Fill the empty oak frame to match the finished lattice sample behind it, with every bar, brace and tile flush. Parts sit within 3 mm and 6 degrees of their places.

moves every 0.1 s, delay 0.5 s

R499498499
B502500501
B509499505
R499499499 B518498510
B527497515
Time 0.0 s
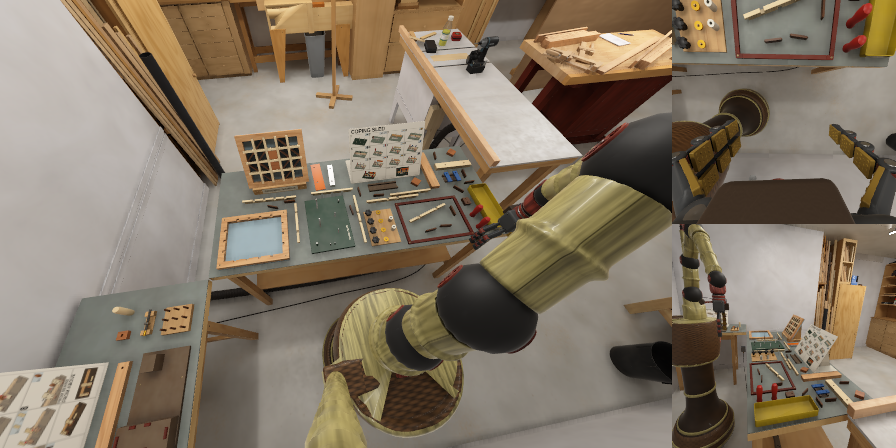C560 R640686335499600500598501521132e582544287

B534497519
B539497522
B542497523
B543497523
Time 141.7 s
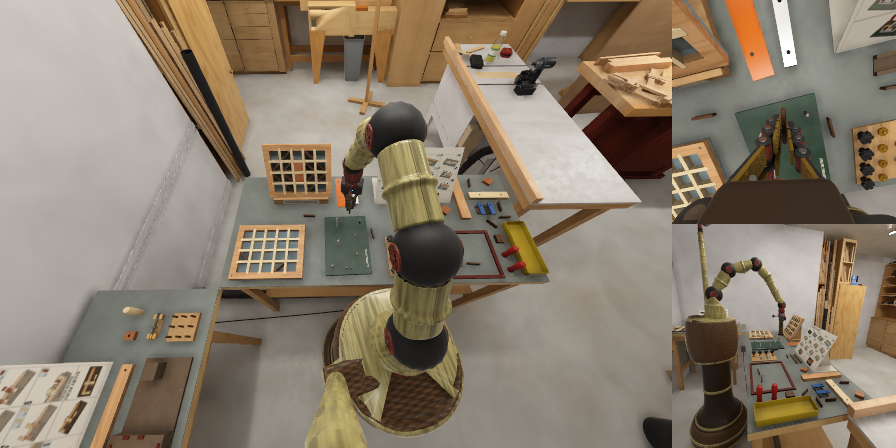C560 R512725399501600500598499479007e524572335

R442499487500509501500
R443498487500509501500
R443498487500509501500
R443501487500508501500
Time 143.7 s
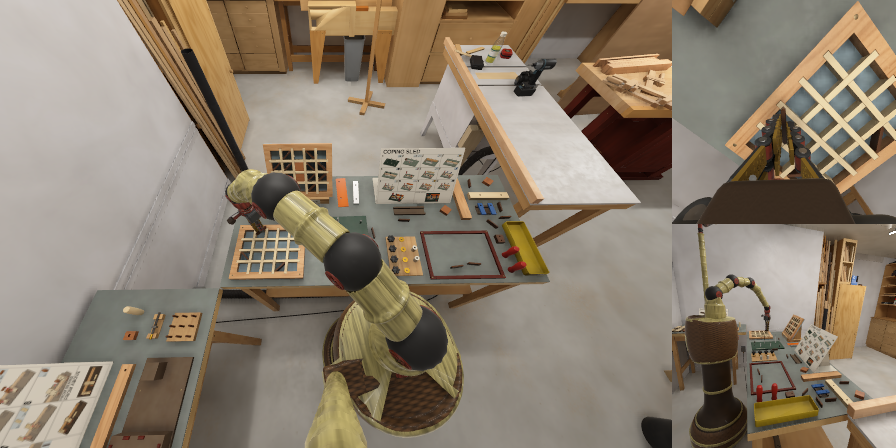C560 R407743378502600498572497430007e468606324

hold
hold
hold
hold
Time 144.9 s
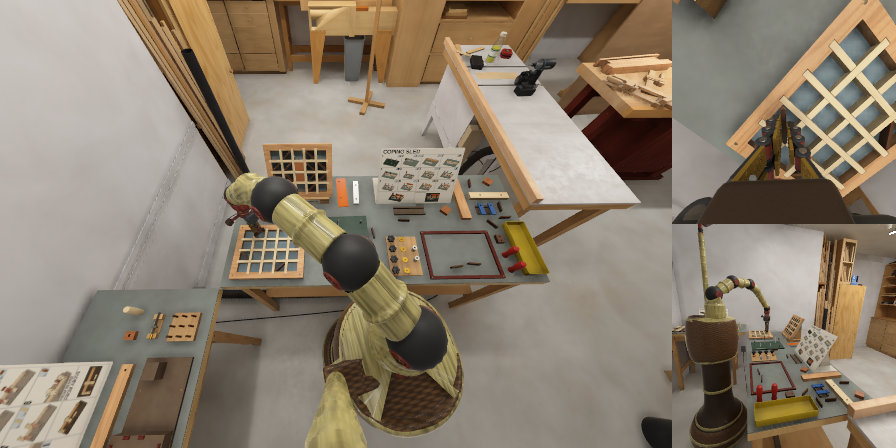C560 R406744378501600498571498430007e467607324

R501505499
R501504499
R502505499
R502506499
R502506499
R501504499
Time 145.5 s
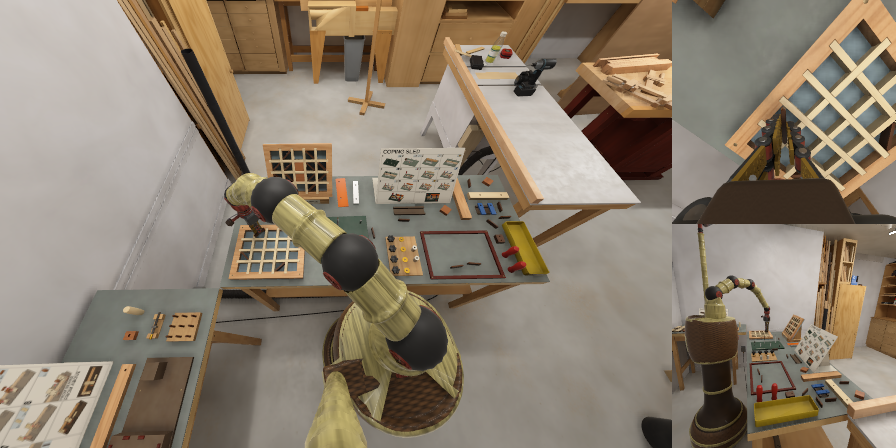C560 R406746378502600498571498430007e467609324

R501502499
hold
hold
R502498499500500500510
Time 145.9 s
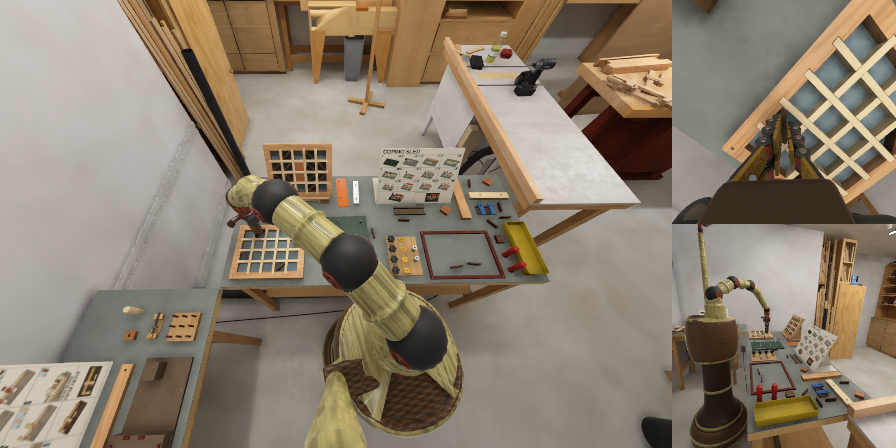C560 R407749378501600498571498430007e466611325

R502498499500500500507
hold
hold
hold
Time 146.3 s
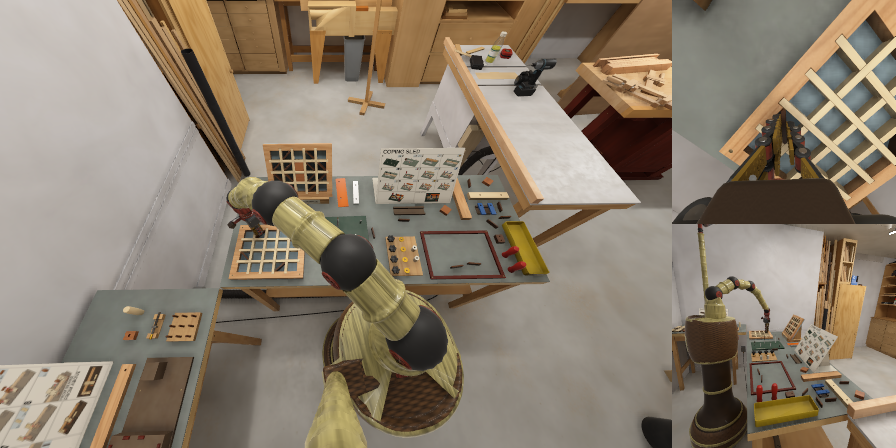C560 R406750378501600498571498430007e466612325

hold
hold
R501499499
hold
hold
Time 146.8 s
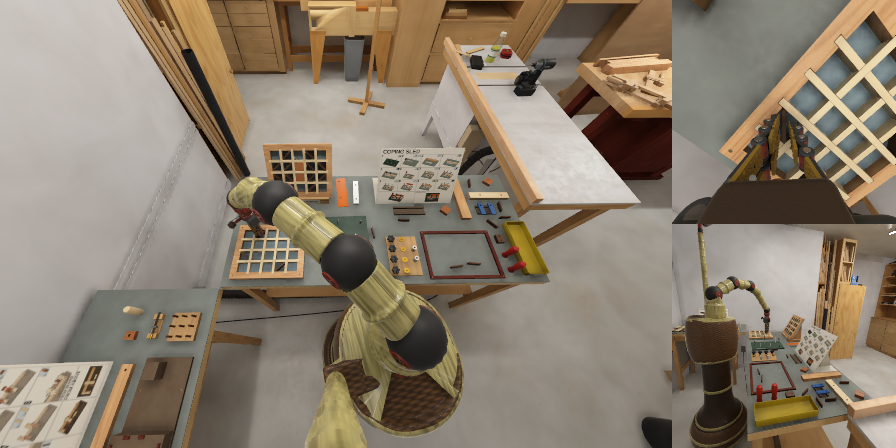C560 R406750378501600498571498430014e466612325

R505492498
R512485498500501500503
R525479496500502500500
R539479494500504500500
R550479492500505500500
R555479492500505500500
R557480491500505500500
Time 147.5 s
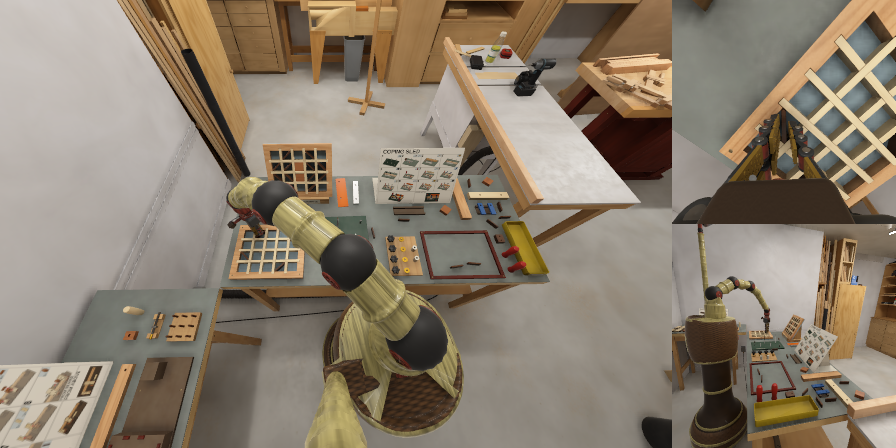C560 R408749378502600498571498430014e467609324

R557481491499505500500
R557481492499506499500
R557481492500506499500
R558482492500505499500
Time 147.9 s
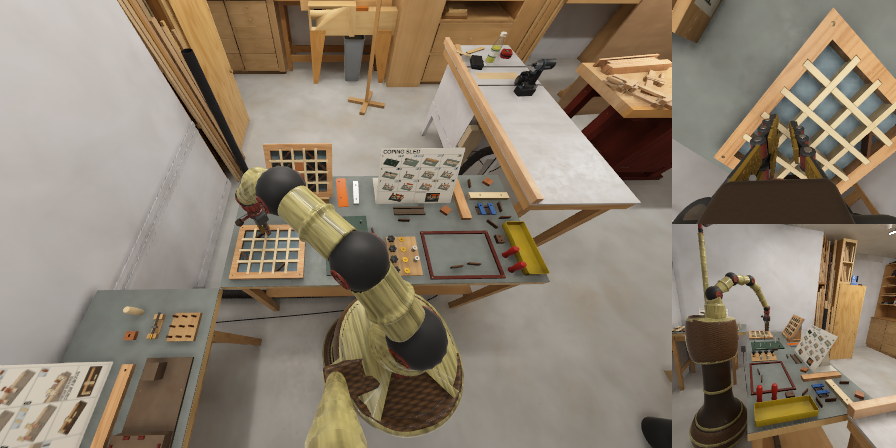C560 R423741375501600499567499426017e477593324

R558483491500505499500
R559487491499506499500
R559491491499506499500
R560496491500506499500
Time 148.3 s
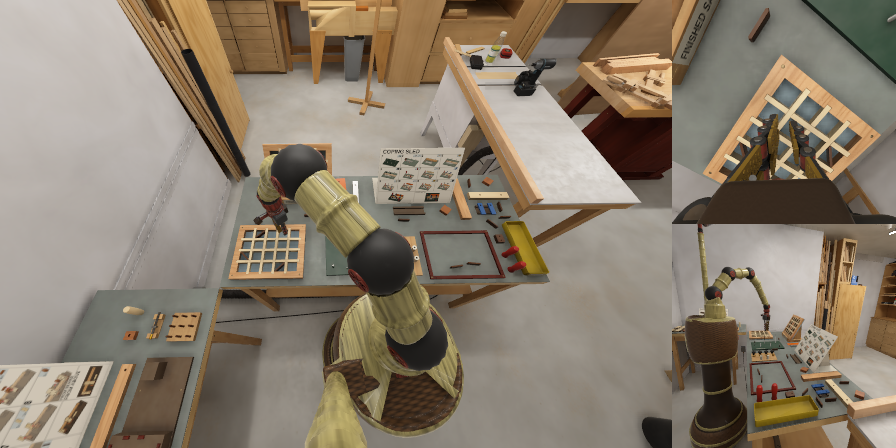C560 R448733372500600499561499421017e489580322

R560498491500505499500
R561499491500505499500
R561498492500505499500
R561499491500506499500
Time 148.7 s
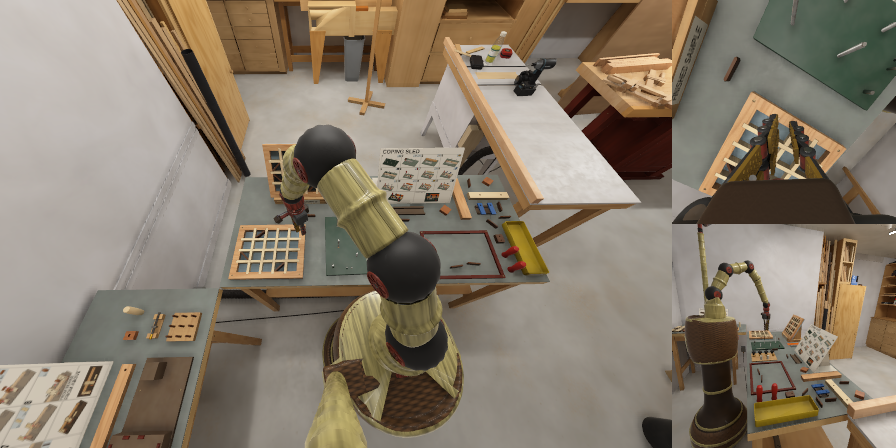C560 R471728368500600499554499416017e501570321

R560499491500506499500
R560499491500506499500
R560498492500506499500
R560499492500506499500
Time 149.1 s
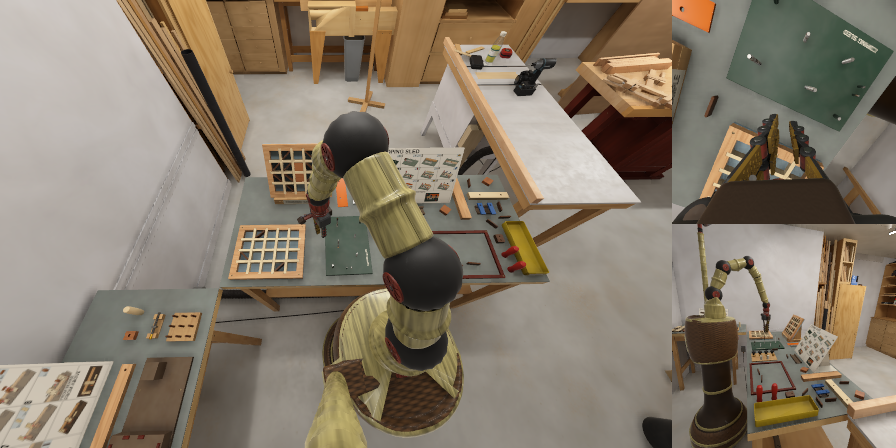C560 R491728365500600499549499413017e514565321

R561499491500505499500
R561499492500505499500
R561499491500506499500
R560499491500506499500
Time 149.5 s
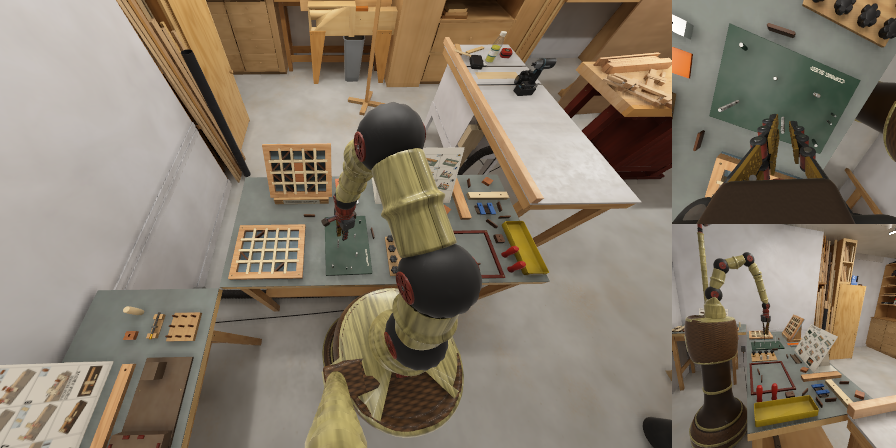C560 R515728362500600499541499409017e528562321

R560498491500506499500
R561498491500506498500
R561499491500506498500
R560499492500505498500
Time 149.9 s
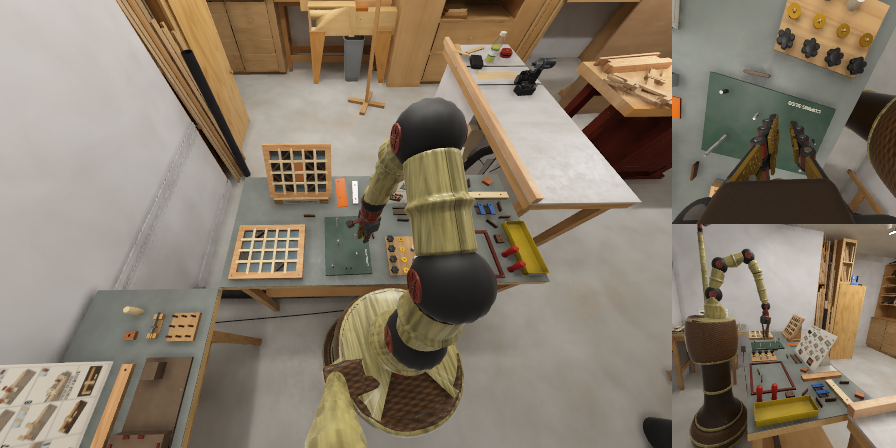C560 R541728358499600499533499406017e542561321

R560499492500505499500
R560499492500506499500
R560499491500506499500
R560498491500506498500
